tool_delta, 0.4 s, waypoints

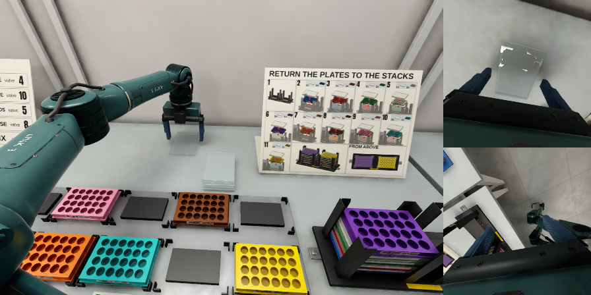R 458 276 -12, -1 100 0, -30 0 -95, 104. L -126 418 586, -2 100 -1, 100 2 -6, 104. Base. Head 21 39. Camera 442, 0 62 78, 100 0 0

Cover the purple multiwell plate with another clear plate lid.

R500500500 L499501517500500501500 B500500500
